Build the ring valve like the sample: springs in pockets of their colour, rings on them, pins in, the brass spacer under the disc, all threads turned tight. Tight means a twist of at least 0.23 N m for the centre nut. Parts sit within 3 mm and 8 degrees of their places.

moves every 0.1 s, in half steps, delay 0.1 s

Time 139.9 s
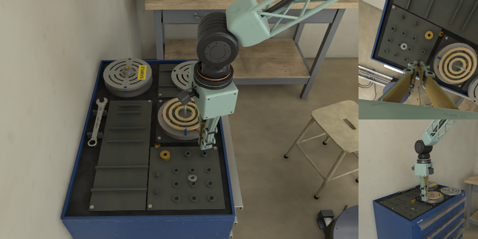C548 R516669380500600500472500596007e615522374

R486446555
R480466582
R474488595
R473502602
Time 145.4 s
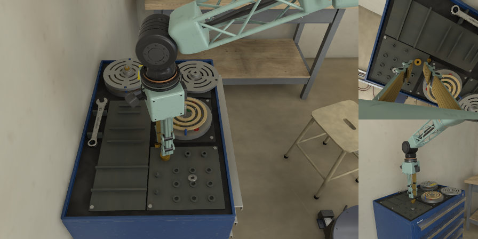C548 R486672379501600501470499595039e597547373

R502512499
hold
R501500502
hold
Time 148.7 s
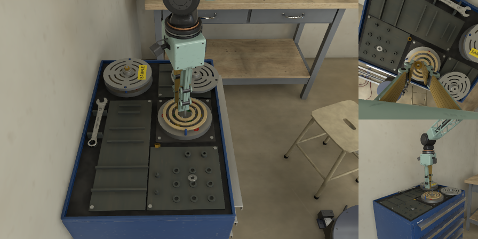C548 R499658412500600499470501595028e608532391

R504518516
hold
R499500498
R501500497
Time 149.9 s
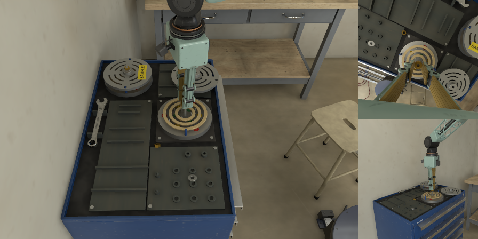C548 R501663417500600500470500595028e608533394

R500502500
hold
hold
R500512500
R500524500
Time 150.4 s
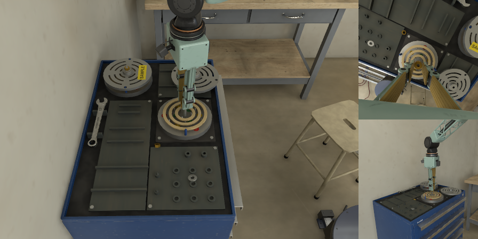C548 R502664417500600500470500595028e608534394

R498534501
R500534500
R500532500
R500528500501500502510
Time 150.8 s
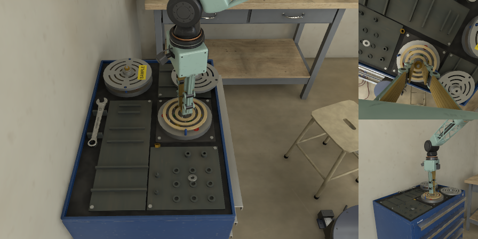C548 R502671417500600500470500595028e606536395

R500516500501500502507
hold
hold
hold
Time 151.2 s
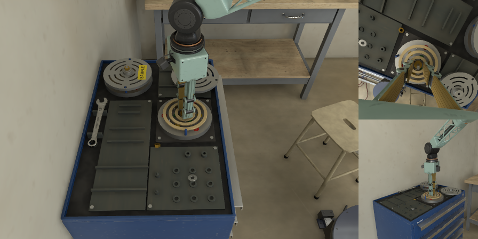C548 R502674417500600500470500595035e606537395

hold
R500496500
R500474500
R501450502
R503430512
R507432527499504498511
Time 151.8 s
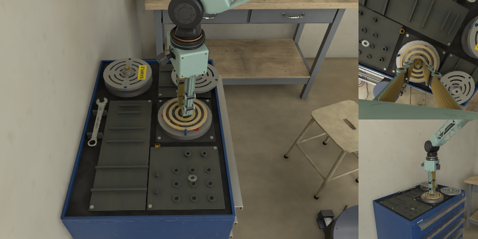C548 R501668417499600500470499595035e607535394

R512454560499508498500
R517480588497512499500
R520500606497514499500
R521504608500514500500
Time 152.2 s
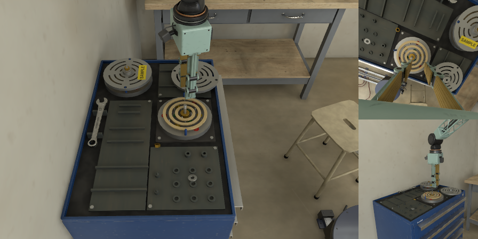C548 R504658428500600500475500597046e611532400

R520500606502514499500
R521500604502514499500
R519504605502514499500
R520510602503514501500
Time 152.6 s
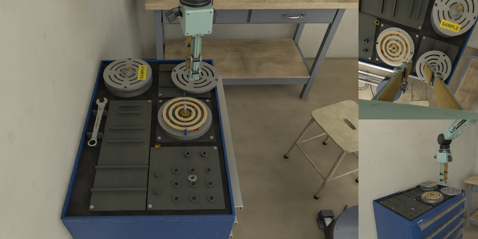C548 R508658450500600499485501599046e613535412

R516530580503512501500
R510546556
R506554530502502499500
R503550512
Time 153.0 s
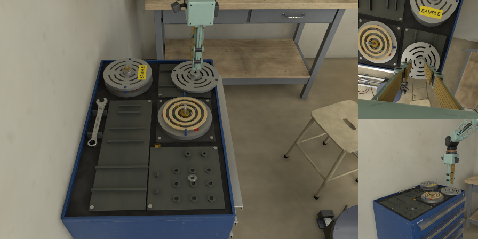C548 R511664468500600499493501600046e613540423

R501530502
R499510498
R500500500
hold
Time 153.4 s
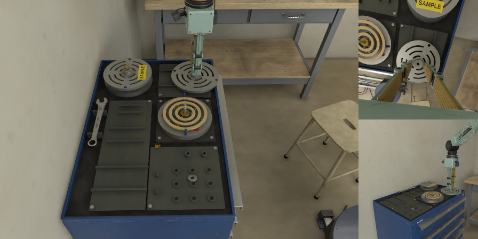C548 R512671469500600499493501600046e611543424

hold
hold
hold
R500518500
R500534500
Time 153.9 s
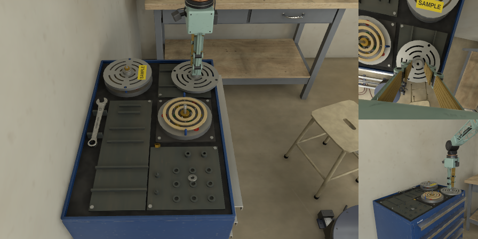C548 R512671469500600500493500600046e612542424

R500538500
R500524500
R500510500
hold
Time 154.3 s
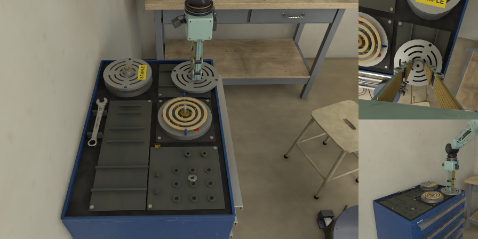C548 R512677469500600500493500600046e610545425

R500502500500502500460
R500502500500502500460
R500502500500500500460
R499500498500500500462
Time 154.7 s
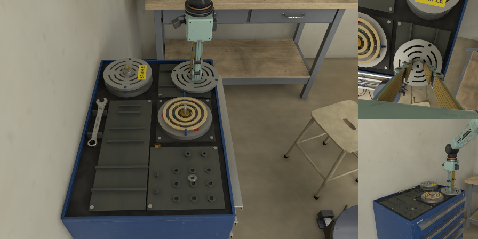C548 R512677470500600500494500600038e610545424

R500500500
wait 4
R500496500
R500492500
R500488500
R500486500500504500500
R500484500500514500500
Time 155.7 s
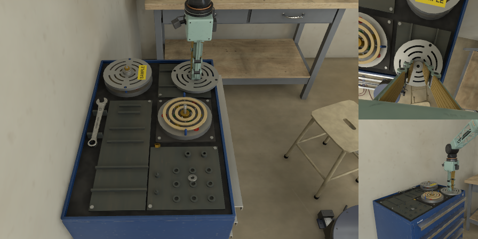C548 R512677469500600500494500600033e610545424

R500484500501522502500
R500486500501526502500
R500486500500526500500
R500488500500526500500
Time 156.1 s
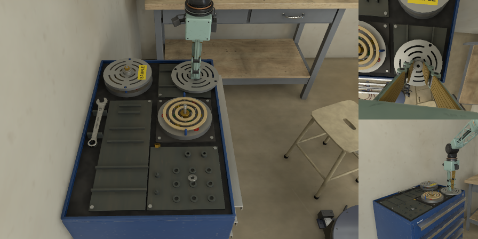C548 R512677470500600500507500600033e610544424

R500490500500526500500
R502490499500526500500
R502490499500528500500
R500492500500528500500
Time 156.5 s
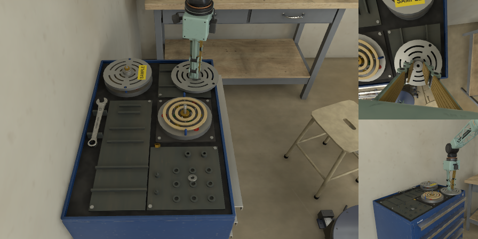C548 R512676469500600500526500597033e610544424

R500492500501526502500
R500492500500526500500
R502492499500528500500
R499494498500528500500
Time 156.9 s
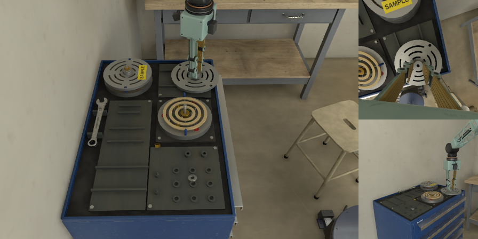C548 R512676470500600500544500590033e611544424

R502492499500528500500
R500494500500528500500
R502494499500528500500
R500494500500528500500
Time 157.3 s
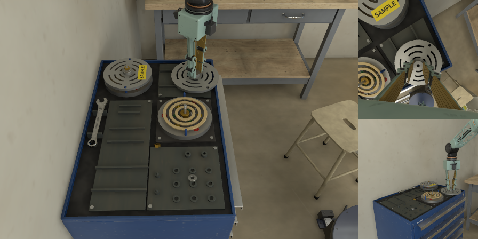C548 R512676469500600500560500580033e610544424

R500492500500528500500
R500492500500528500500
R501492497500528500500
R499494498500528500500
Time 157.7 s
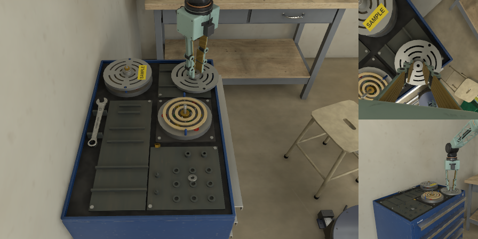C548 R512675470500600500574500567033e610544424

R500494500500528500500
R500492500500528500500
R502494499500526500500
R502498499500522500500
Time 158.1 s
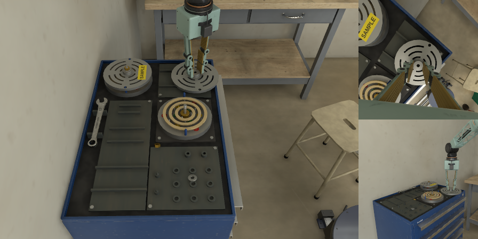C548 R512675469500600500586500551033e610544424

R502502499500516500500
R500508500500510500500
R500514500500506500510
R500516500500504500509
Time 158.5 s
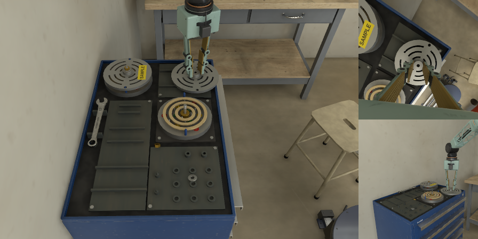C548 R512675469500600500591500542033e610544424

hold
hold
hold
hold
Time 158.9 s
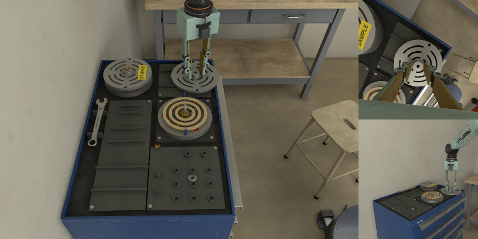C548 R512677469500600500592500540043e610545424

hold
hold
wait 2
R500500500500496500500
R500500500500492500460
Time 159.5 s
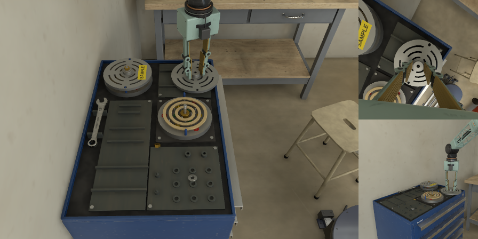C548 R512677469500600500592500540043e610545424

R500500500500492500460
R500500500500496500460
hold
hold
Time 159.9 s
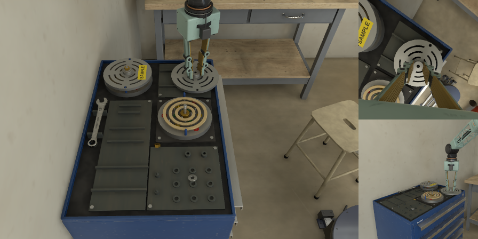C548 R512677469500600500590500544033e610545424

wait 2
R500496500
R500492500
R500486500
R500482500
R500474500
R500470500
R500466500501502502500
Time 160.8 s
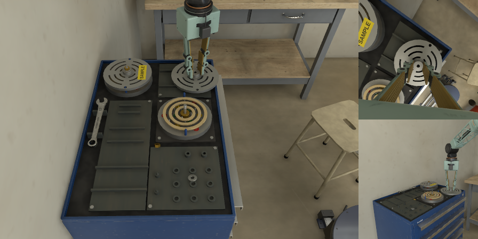C548 R512676469501600500590499544033e610545424

R500454500
R499452498501502502500
R502458499500502500500
hold
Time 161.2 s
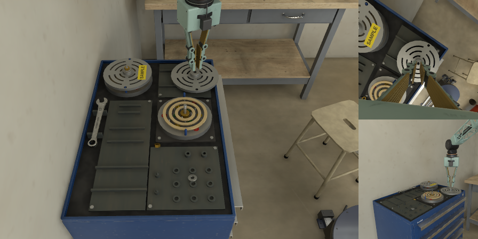C548 R512667469499600501590500543003e612541423

R500500500499502498500
hold
hold
hold
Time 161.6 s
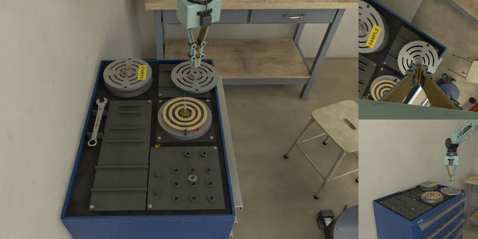C548 R512666469500600500591500542000e612541423

R500500500
hold
hold
hold
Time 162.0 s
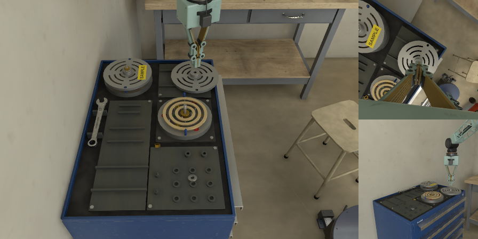C548 R512666469500600500591500542000e612541423

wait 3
R500506500500500500540
R500512500500498500540
R500518500500498500540
R498516501500498500540
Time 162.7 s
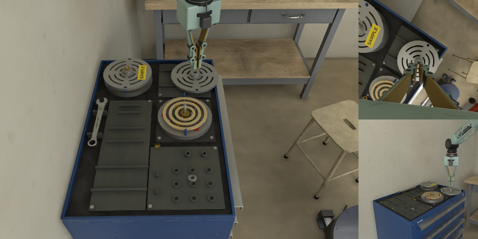C548 R512668469500600500590499543012e612541423

R498516501
R498516501
hold
hold
